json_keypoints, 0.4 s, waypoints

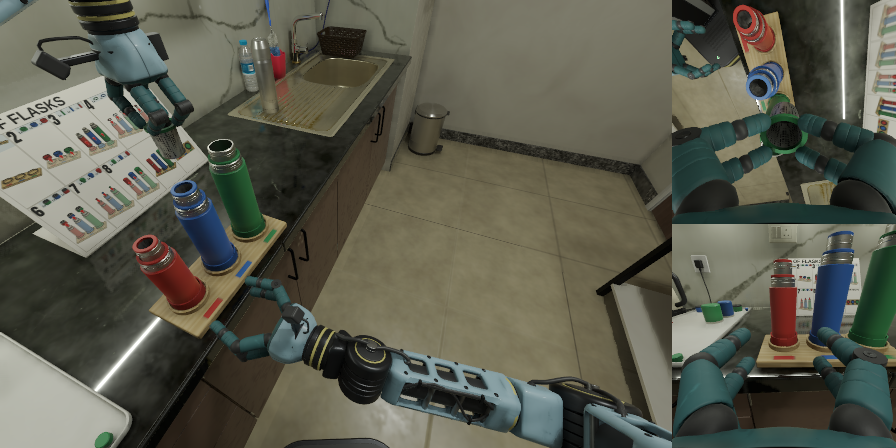R 340 153 937, 43 90 0, 90 -43 0, 69, tips 19 -42 131, 19 43 132, -19 42 131, -19 -43 132. L 535 258 1150, -2 0 -100, 61 79 -1, 22, tips 19 19 108, 19 -19 108, -19 -19 108, -19 19 108. Base. Camera 133 -1 1367, 68 -2 -74, -3 -100 0
{"right": {"points": [287.9, 44.9, 937.0, 299.8, 172.3, 937.4, 380.0, 133.8, 937.6], "thumb": [18.6, -42.4, 131.2], "index": [18.6, 42.7, 131.6], "middle": [-18.6, 42.1, 131.4], "ring": [-18.6, -42.7, 131.6]}, "left": {"points": [537.2, 257.0, 1270.2, 547.6, 274.2, 1150.0, 521.7, 240.8, 1150.4], "thumb": [18.6, 19.5, 108.0], "index": [18.6, -19.0, 108.3], "middle": [-18.6, -19.4, 108.3], "ring": [-18.6, 19.4, 108.2]}, "base": [0.0, 0.0, 0.000]}

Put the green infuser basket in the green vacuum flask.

{"right": {"points": [287.9, 44.5, 936.9, 299.7, 171.9, 937.2, 379.8, 133.5, 937.3], "thumb": [18.6, -43.1, 131.2], "index": [18.6, 42.9, 131.6], "middle": [-18.6, 43.0, 131.6], "ring": [-18.6, -42.9, 131.6]}, "left": {"points": [582.5, 198.6, 1266.3, 591.2, 209.5, 1146.4, 574.4, 187.6, 1146.3], "thumb": [18.6, 18.6, 107.6], "index": [18.6, -16.4, 107.2], "middle": [-18.6, -16.3, 106.3], "ring": [-18.6, 17.0, 107.2]}, "base": [0.0, 0.2, 0.000]}
